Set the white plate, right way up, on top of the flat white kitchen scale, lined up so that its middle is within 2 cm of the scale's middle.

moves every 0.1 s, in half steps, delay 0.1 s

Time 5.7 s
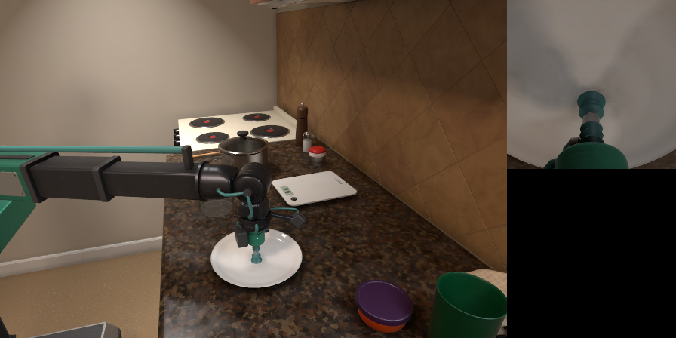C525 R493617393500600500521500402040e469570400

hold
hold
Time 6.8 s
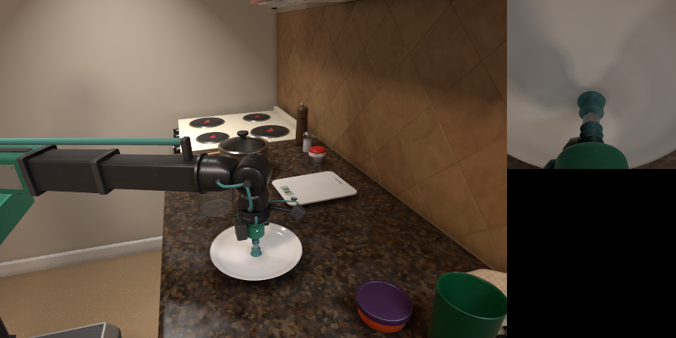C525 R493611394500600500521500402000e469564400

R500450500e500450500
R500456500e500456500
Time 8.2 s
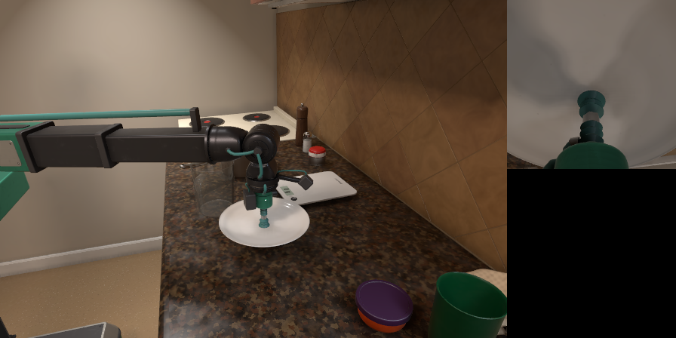C525 R499600404500600500521500402000e474553407

R558498600
R558498604
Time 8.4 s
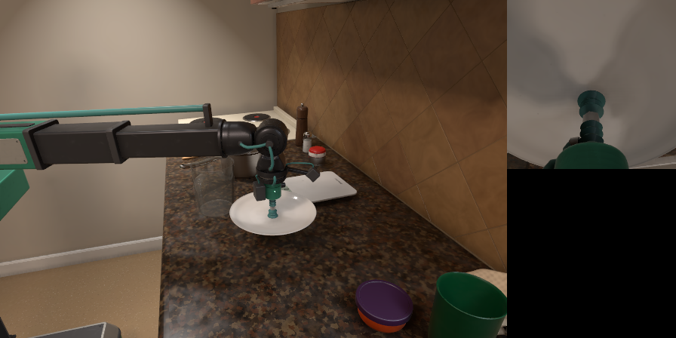C525 R505600414500600500521500402000e479553415

R558498604
R557500601
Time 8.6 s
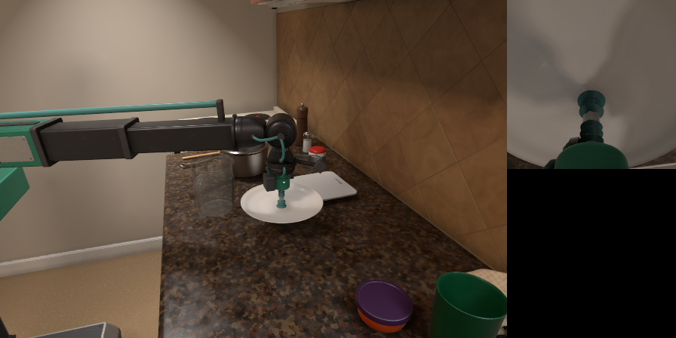C525 R512600427500600500521500402000e488553429

R558502600
R557502599
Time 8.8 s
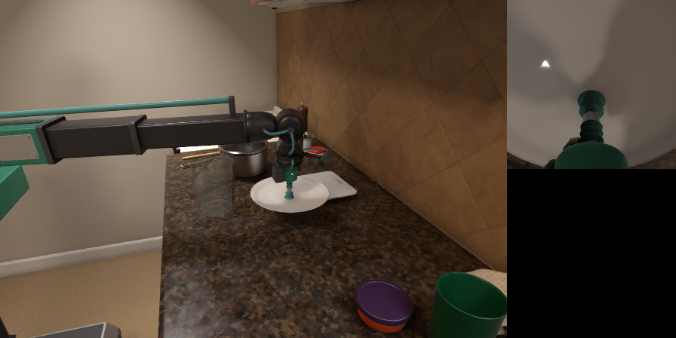C525 R517601435500600500521500402000e491553434

R558504600
R557508601
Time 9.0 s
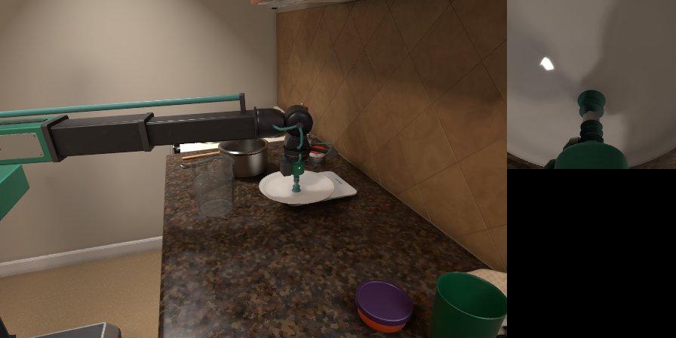C525 R523601446500600500521500402000e497553443

R556514596
R553518592
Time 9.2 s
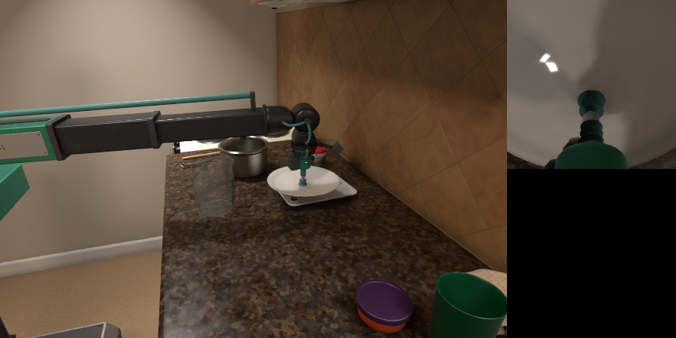C525 R529602456500600500521500402000e503554453

R543522576
R534526559
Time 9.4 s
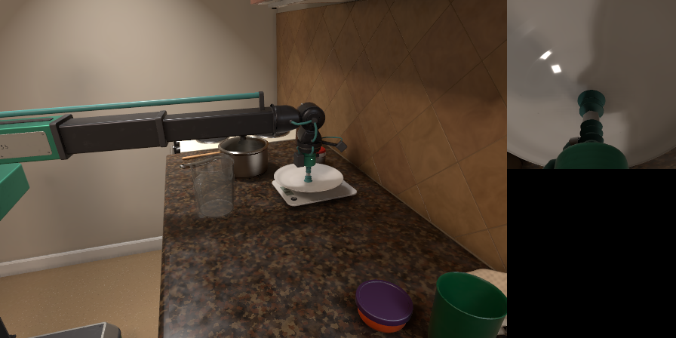C525 R535606467500600500521500402000e511558465

R519524534
R508518515
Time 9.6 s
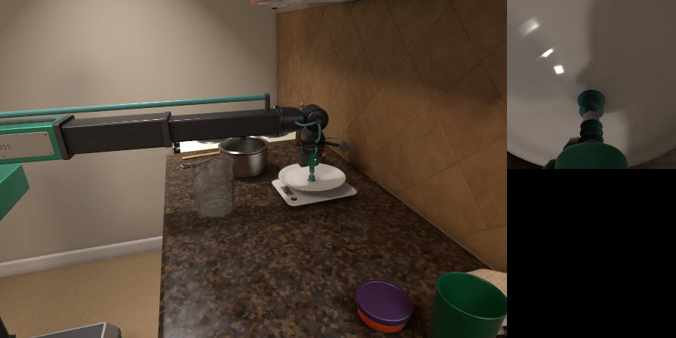C525 R537608471500600500521500402000e512559467

R502510505
hold
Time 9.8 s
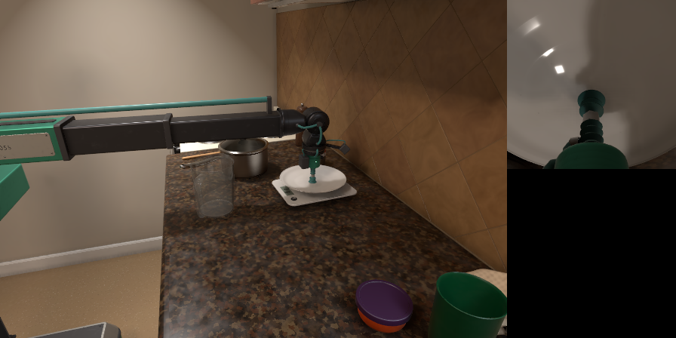C525 R538610472500600500521500402000e513561469

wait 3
R500498500
R500502500
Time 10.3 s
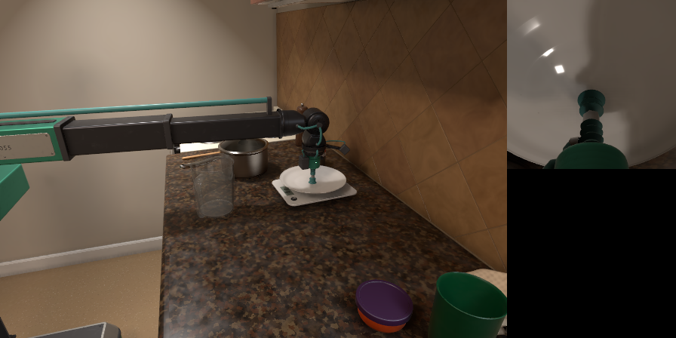C525 R538610472500600500521500402000e513562469

R500506500
R500510500
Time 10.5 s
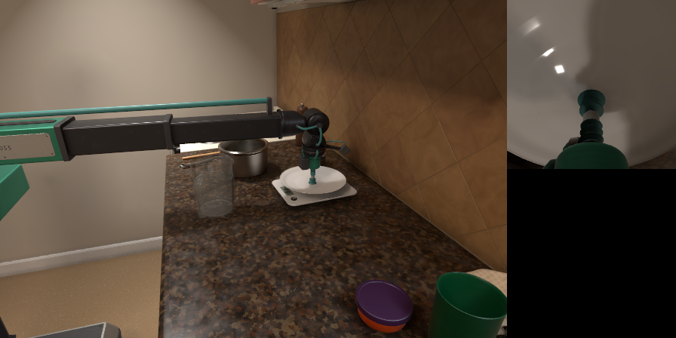C525 R538611472500600500521500402000e513562469

R500510500
R500508500
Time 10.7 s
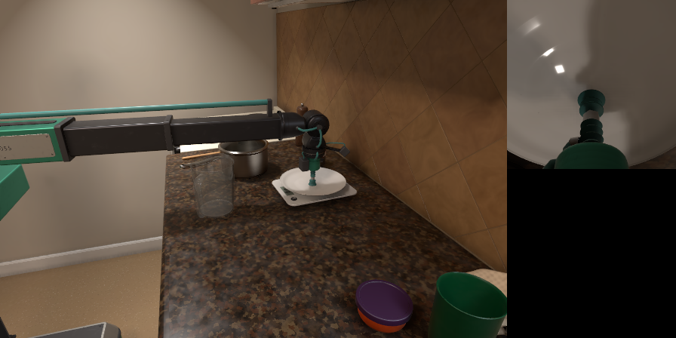C525 R538612472500600500521500402000e513563469

R500498500
hold
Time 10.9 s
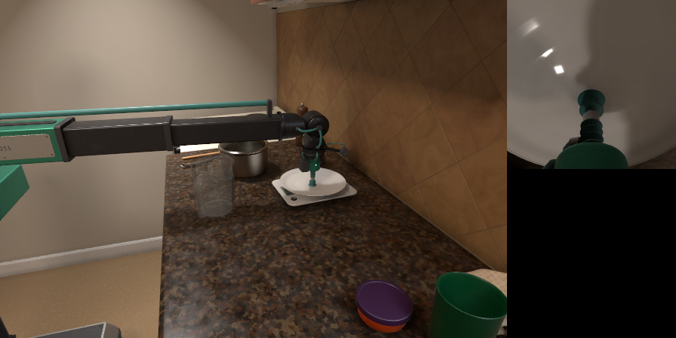C525 R538612472500600500521500402000e513564469

hold
hold
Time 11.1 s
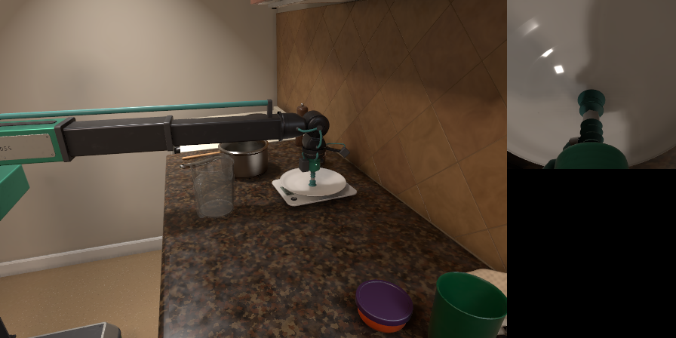C525 R538612472500600500521500402000e513563469

hold
hold
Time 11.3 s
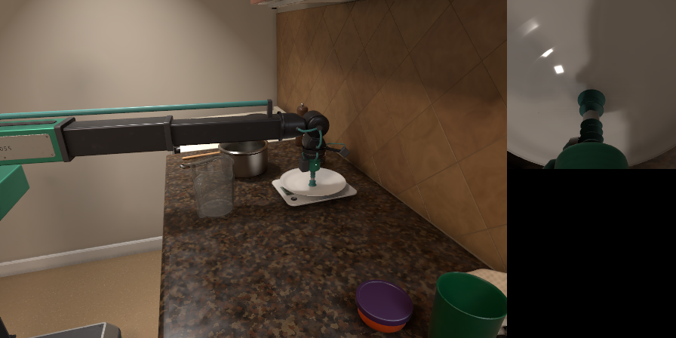C525 R538612472500600500521500402000e513564469

R500500500500500500530
hold
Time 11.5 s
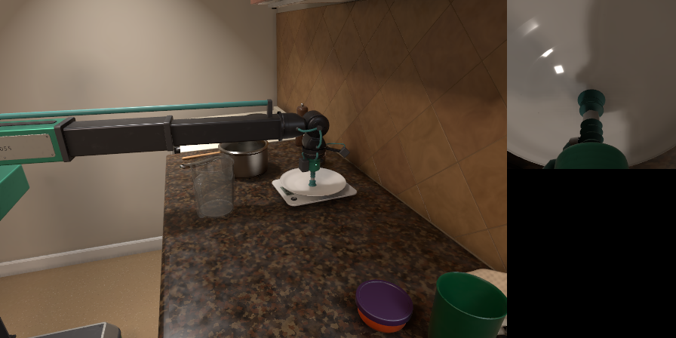C525 R538612472500600500521500402000e513563469

hold
hold
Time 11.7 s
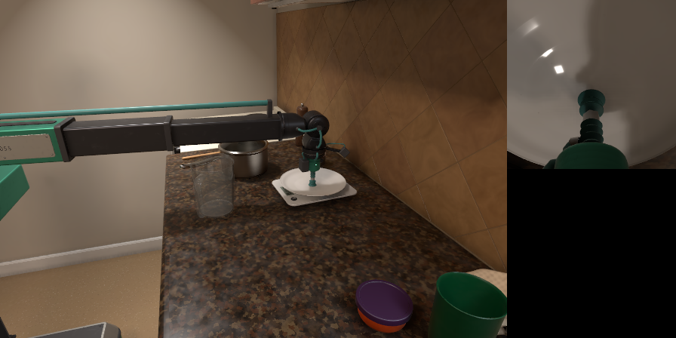C525 R538612472500600500521500402040e513564469

hold
hold
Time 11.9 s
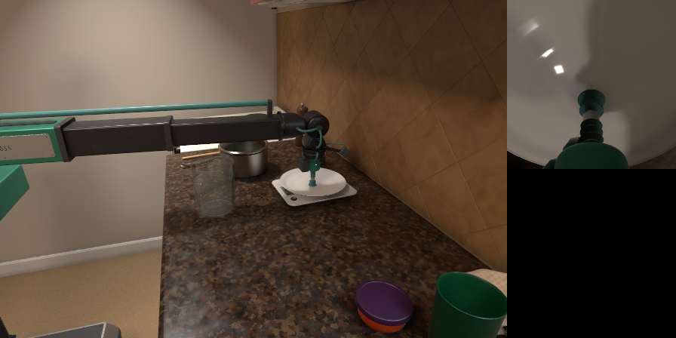C525 R538612472500600500521500402040e513564469

R500498500
R498486499
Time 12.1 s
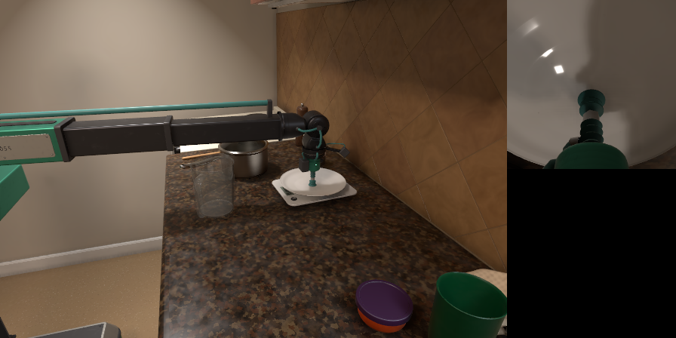C525 R538612472500600500521500402040e513563469

R498468499
R492438498
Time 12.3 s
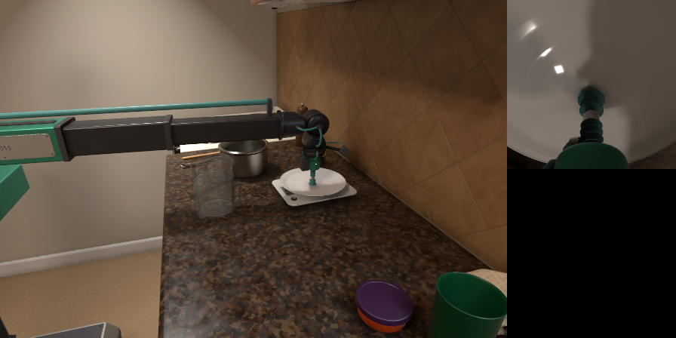C525 R538610472500600500521500402040e513563469

R486410497
R474394494
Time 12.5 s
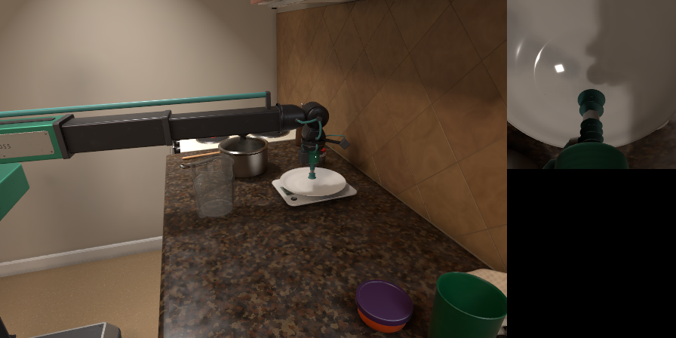C525 R537603472500600500521500402040e513558469

R464398491
R466426492
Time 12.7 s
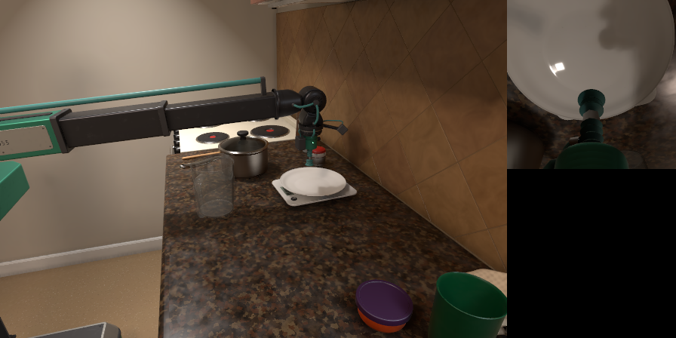C525 R534592471500600500521500402040e510548468

R474452494
R486480497
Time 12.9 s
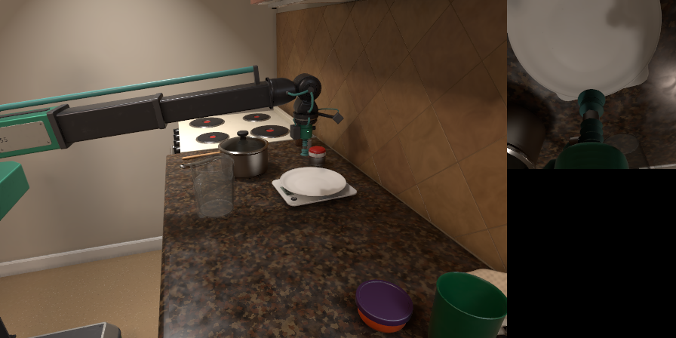C525 R530584470500600500521500402040e505538467

hold
R500500500
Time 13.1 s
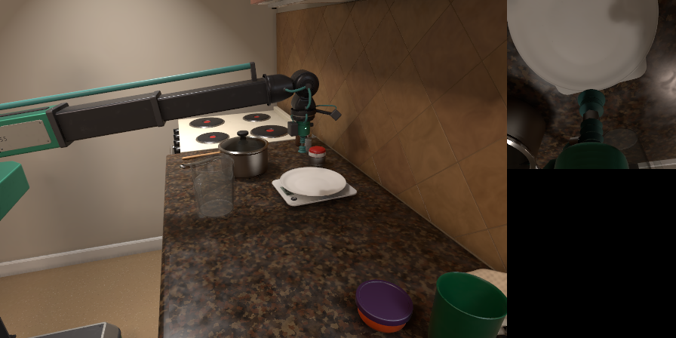C525 R529583470500600500521500402040e505538467

hold
hold
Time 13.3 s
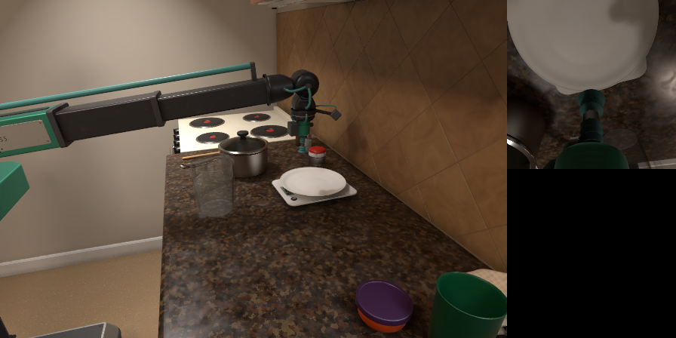C525 R529583470500600500521500402040e505538467

hold
hold
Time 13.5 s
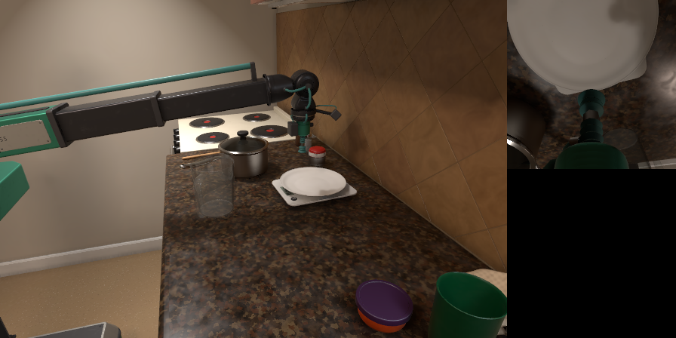C525 R529583470500600500521500402040e505538467

hold
hold
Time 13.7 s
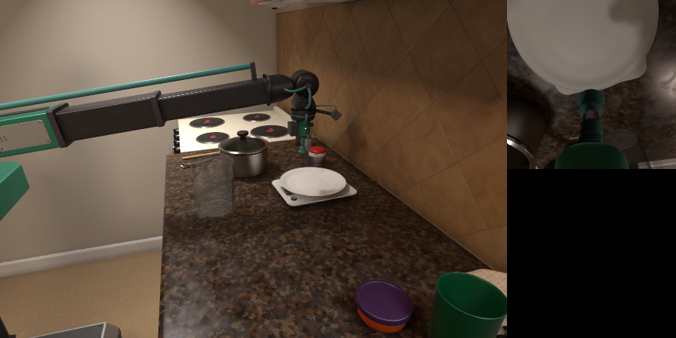C525 R529583470500600500521500402040e505538467

hold
hold
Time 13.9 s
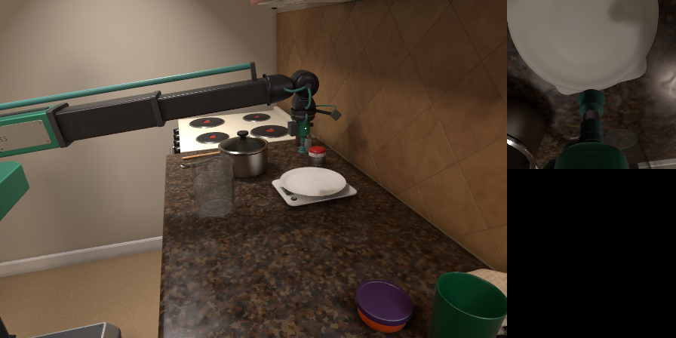C525 R529583470500600500521500402040e505538467

done
